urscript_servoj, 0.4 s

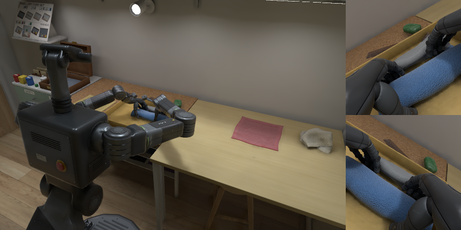R joints 85 26 -89 78 57 -46 59, 648 -44 782, -1 27 -96, 99 15 3, 73, tips 15 2 125, 21 91 125, 4 89 126, -13 89 122, -28 92 108. L joints 63 23 -51 80 42 -63 40, 646 70 781, -1 -27 -96, -99 13 -3, 75, tips 15 -2 124, 21 -92 126, 4 -91 125, -12 -89 122, -28 -89 109. Torso joints 199. Base. Camera -450 -676 1602, 76 36 -54, 43 -90 -1
servoj([1.4891, 0.4596, -1.5615, 1.3566, 0.9957, -0.8031, 1.0328]) # right
rq_move(62) # right
set_thumb([0.015, 0.002, 0.125]) # right
set_index([0.021, 0.091, 0.125]) # right
set_middle([0.004, 0.089, 0.126]) # right
set_ring([-0.013, 0.089, 0.122]) # right
set_little([-0.028, 0.092, 0.108]) # right
servoj([1.0957, 0.3928, -0.8964, 1.3878, 0.7359, -1.1051, 0.6980]) # left
rq_move(57) # left
set_thumb([0.015, -0.002, 0.124]) # left
set_index([0.021, -0.092, 0.126]) # left
set_middle([0.004, -0.091, 0.125]) # left
set_ring([-0.012, -0.089, 0.122]) # left
set_little([-0.028, -0.089, 0.109]) # left
set_torso([0.199])
set_base([0.000, 0.000, 0.0000])

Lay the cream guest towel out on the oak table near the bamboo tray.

servoj([1.4848, 0.4684, -1.5607, 1.3788, 0.9705, -0.8023, 1.0547]) # right
rq_move(57) # right
set_index([0.021, 0.091, 0.126]) # right
set_middle([0.004, 0.092, 0.125]) # right
set_ring([-0.012, 0.092, 0.122]) # right
set_little([-0.028, 0.094, 0.108]) # right
servoj([1.0868, 0.4014, -0.8968, 1.4114, 0.7217, -1.1045, 0.7092]) # left
rq_move(54) # left
set_thumb([0.015, -0.001, 0.124]) # left
set_middle([0.004, -0.092, 0.125]) # left
set_ring([-0.013, -0.092, 0.122]) # left
set_little([-0.027, -0.093, 0.108]) # left
set_base([0.000, 0.000, 0.0002])
